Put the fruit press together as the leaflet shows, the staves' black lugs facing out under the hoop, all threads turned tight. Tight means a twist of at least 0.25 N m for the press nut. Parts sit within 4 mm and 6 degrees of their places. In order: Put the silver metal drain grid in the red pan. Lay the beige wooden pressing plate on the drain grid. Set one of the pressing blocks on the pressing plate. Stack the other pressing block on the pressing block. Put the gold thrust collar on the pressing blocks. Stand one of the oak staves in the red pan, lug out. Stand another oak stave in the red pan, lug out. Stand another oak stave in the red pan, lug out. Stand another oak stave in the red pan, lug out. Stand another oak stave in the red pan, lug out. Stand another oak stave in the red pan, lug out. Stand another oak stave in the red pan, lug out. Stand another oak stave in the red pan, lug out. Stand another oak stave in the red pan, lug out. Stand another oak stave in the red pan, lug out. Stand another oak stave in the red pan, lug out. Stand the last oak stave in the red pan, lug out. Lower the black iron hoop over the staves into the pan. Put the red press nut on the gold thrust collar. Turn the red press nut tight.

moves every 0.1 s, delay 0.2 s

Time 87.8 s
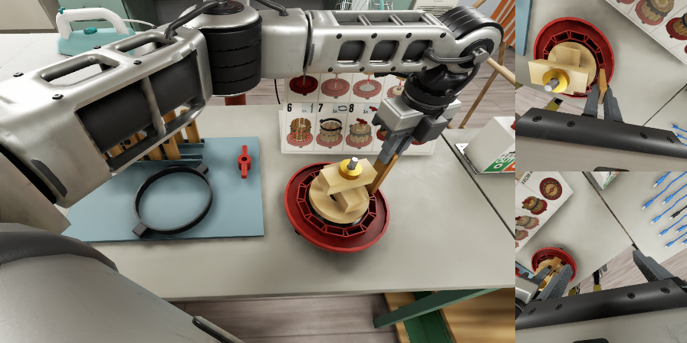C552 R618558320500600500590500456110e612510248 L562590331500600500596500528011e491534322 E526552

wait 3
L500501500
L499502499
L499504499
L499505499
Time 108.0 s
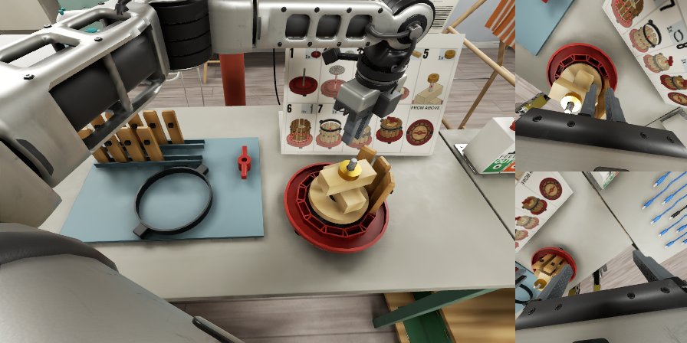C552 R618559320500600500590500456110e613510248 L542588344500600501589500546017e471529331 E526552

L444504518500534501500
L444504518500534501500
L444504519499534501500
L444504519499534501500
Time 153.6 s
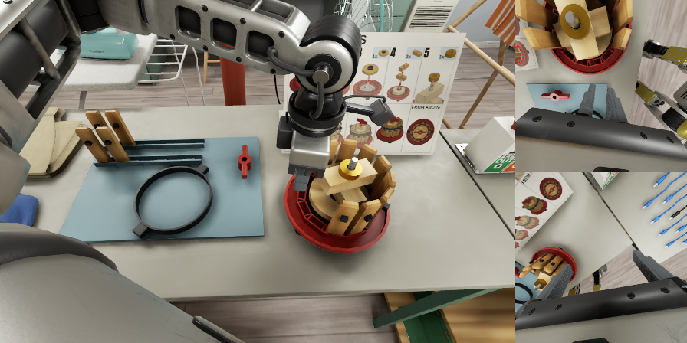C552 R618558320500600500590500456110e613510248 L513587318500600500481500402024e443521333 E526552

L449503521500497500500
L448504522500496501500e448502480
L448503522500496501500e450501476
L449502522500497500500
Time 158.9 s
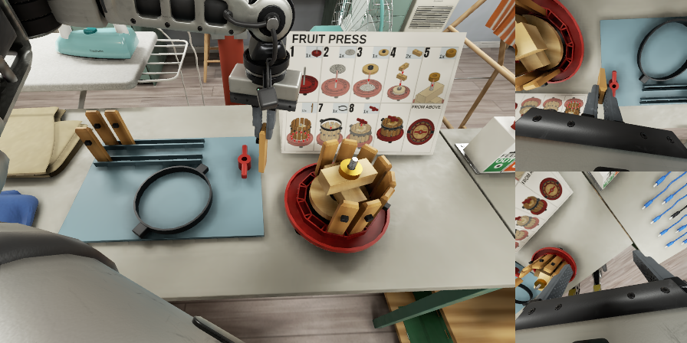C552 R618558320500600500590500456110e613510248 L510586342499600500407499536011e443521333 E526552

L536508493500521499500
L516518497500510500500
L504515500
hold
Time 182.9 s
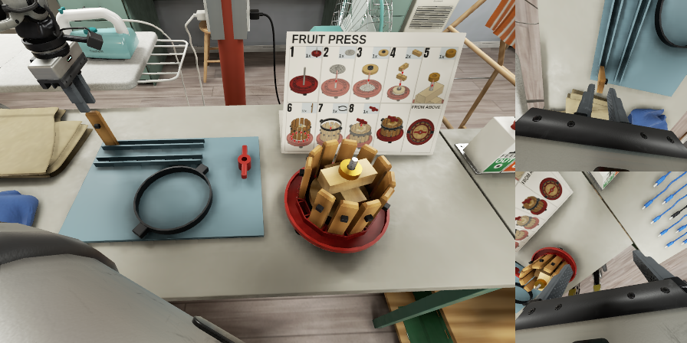C552 R618558320500600500590500456110e613510248 L400593376500600500503500400024e392528305 E526552

hold
L500501500
L499508500
L498516500499500501500
L499520500
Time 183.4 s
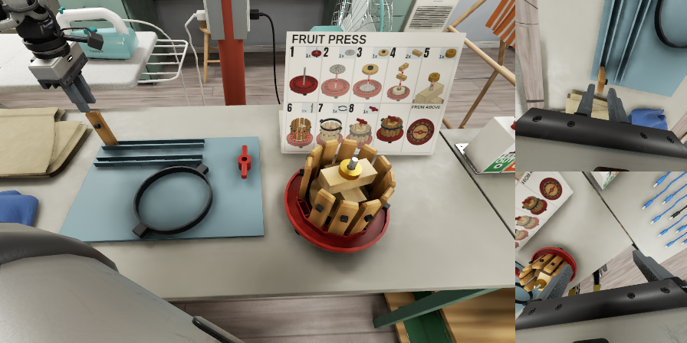C552 R618558320500600500590500456110e613510248 L400594376501600500503500400024e392528305 E526552

Re500500500 L500519500e503499504
L500513500
L500506501501500500476
hold
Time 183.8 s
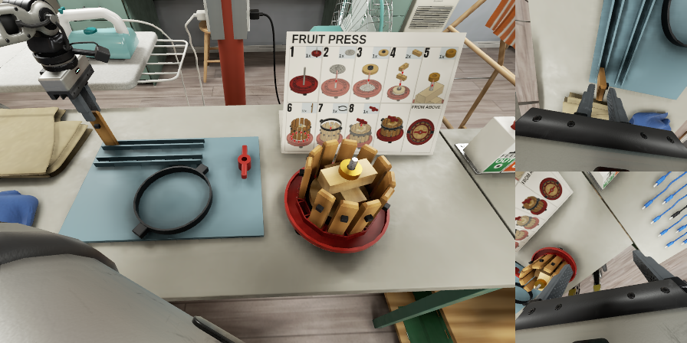C552 R618558320500600500590500456110e613510248 L399602376499600499503499400024e393528307 E526552

hold
hold
L500498500
L500486499
L503475497500501500500
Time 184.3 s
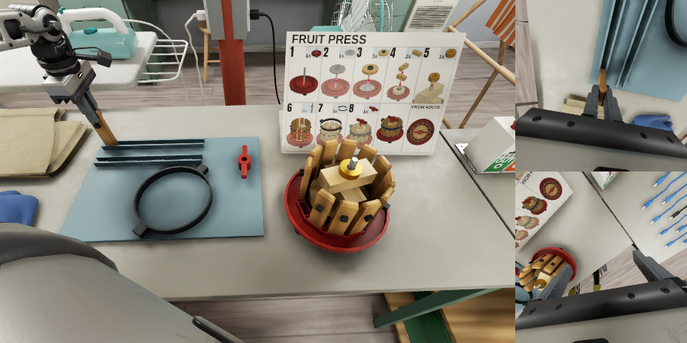C552 R618558320500600500590500456110e613510248 L399602376500600500503500400011e393529306 E526552

L519476483500506500500
L536483469500512500500
L546490460500516500500
L550494457499517499500
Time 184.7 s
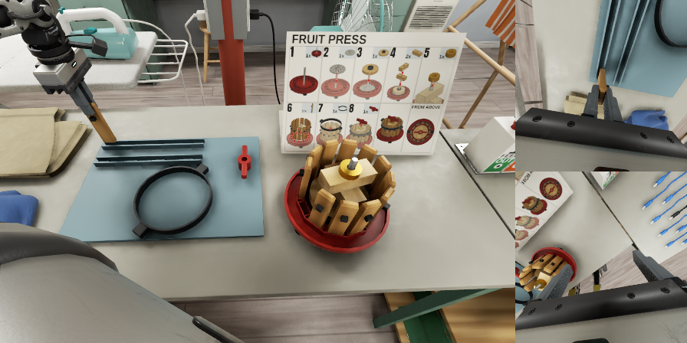C552 R619558320500600500590500456110e613510248 L405594371499600500497500400011e388528300 E526552

L552496457499518499500
L554496459499518500500
L556496462499518500500
L558496465499518499500
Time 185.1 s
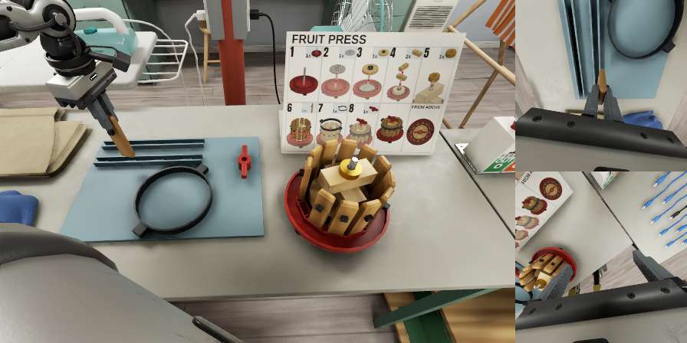C552 R618558320500600500590500456110e613510248 L426591353499600501472501404011e385529294 E526552

L559497467499518499500
Re500500501 L560497469499519500500e520492530
L562496472499519500500
L562495475499518499500
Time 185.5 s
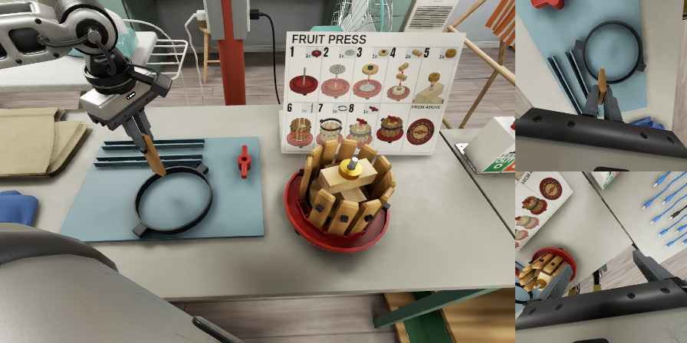C552 R618558320500600500590500456110e613510248 L450589338499600500447500415011e391527303 E526552

L563496477499518499500
L564496480500518499500e553488542
L565496483500518499500e560487538
L565496486500518499500
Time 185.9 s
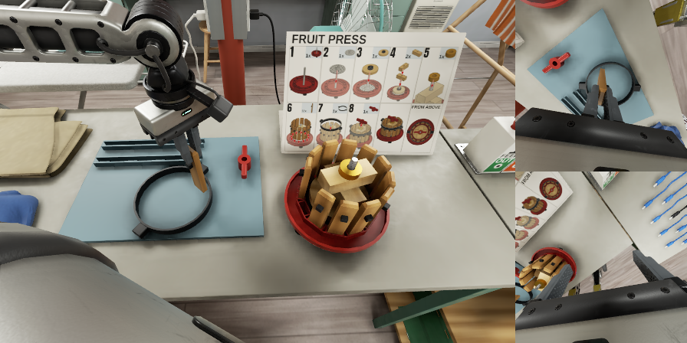C552 R619558320500600500590500456110e613510248 L477587328499600500426499433011e409522321 E526552

L566496489500518500500
L566495491500518500500
L565496493500517499500
L559499494499515499500
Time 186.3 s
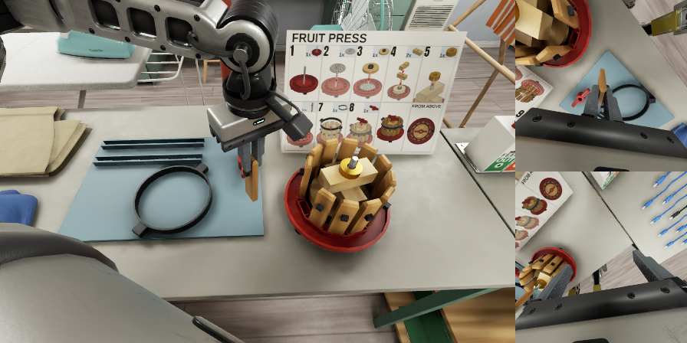C552 R618557320500600500590500456110e613510248 L505585322499600500411499455011e438519332 E526552

L539509497500510499500e540502501
L517518499500505499500e519505500
L504515501e503508501
Le501504500
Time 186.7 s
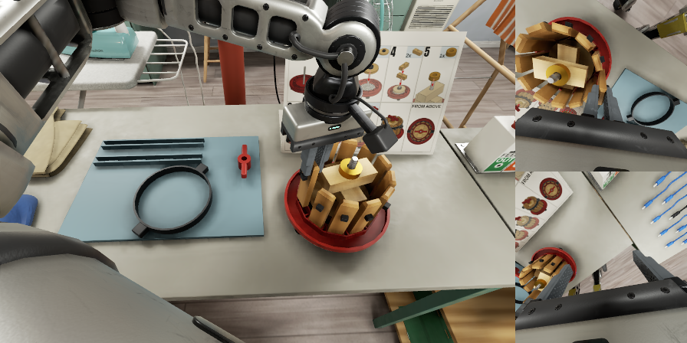C552 R618558320500600500590500456110e612510248 L525587319499600500404499472011e456520333 E526552

hold
hold
L499500500
hold
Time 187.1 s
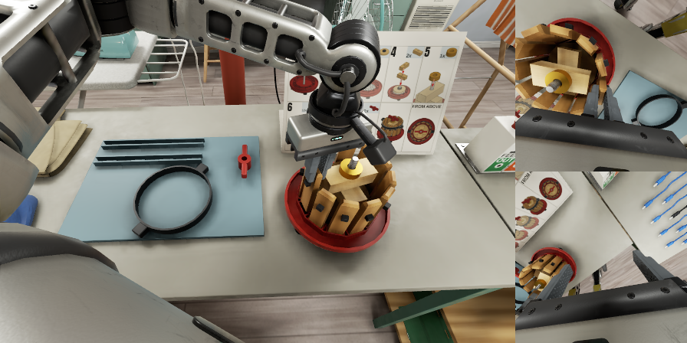C552 R619557320500600500590500456110e612510248 L526590320500600500404500473011e456521333 E526552

hold
hold
L500501501
L499503501
L499504500
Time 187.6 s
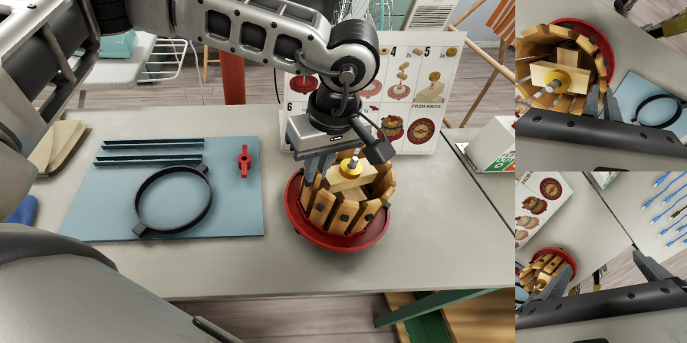C552 R618557320500600500590500456110e612510248 L526590320500600500404500473011e456521333 E526552

L499505500
L500505500
L500506500
L500506500
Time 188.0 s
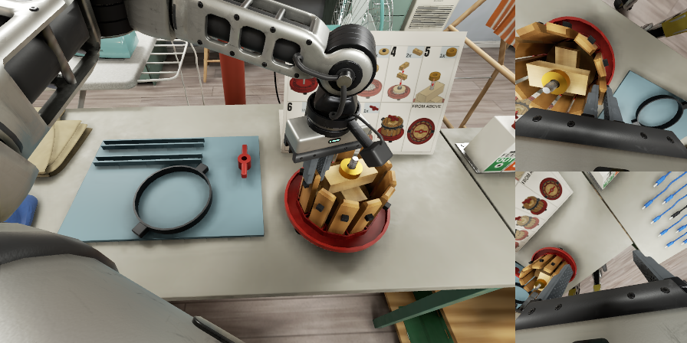C552 R618557320500600500590500456110e613510248 L525592320500600500404500473011e456522334 E526552

L499506500
L500506500
L500506500
L500505500
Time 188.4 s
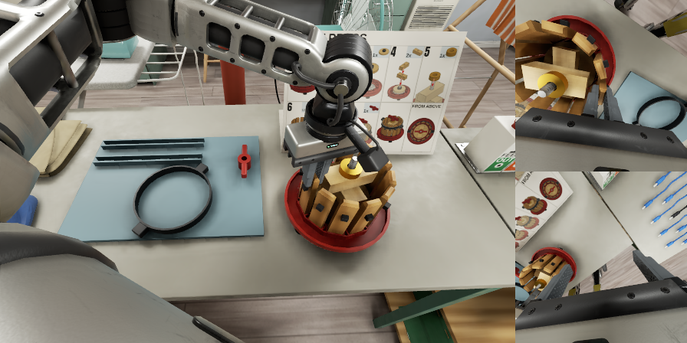C552 R618557320500600500590500456110e612510248 L525594320500600500404500472011e456523334 E526552

hold
hold
L500501500500500500510
L500501500500500500506
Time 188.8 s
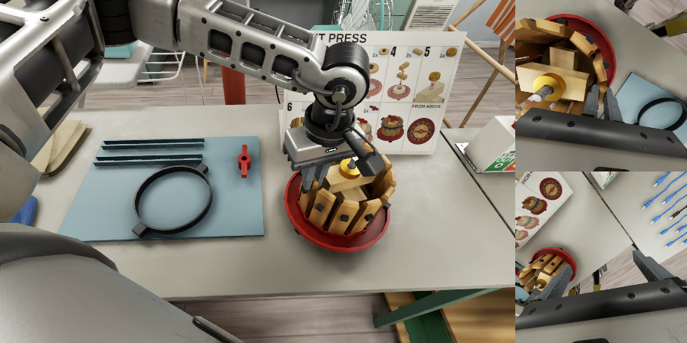C552 R618557320500600500590500456110e613510248 L525596320500600500404500472011e456524334 E526552

hold
hold
hold
L499492500
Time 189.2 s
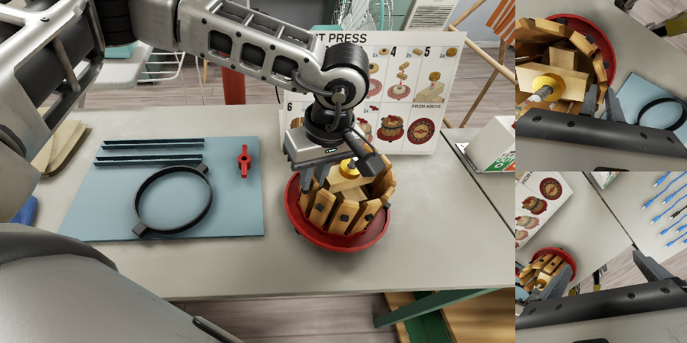C552 R618557320500600500590500456110e613510248 L525596320500600500404500472017e456524334 E526552

L499479500500499500500
L490472502500492500500
L475473504500482500500
L462486505500474500500
